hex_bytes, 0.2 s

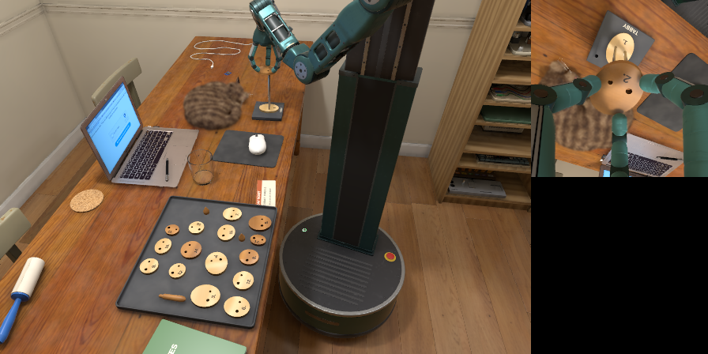R -9 621 1319, 0 100 0, -16 0 -99, 49, tips 0 -31 152, 29 17 153, -30 17 152. Base. Camera 827, -1 67 75, 100 2 0

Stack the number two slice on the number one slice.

7F27FC825800800800C42800800800800800800800800800800800800
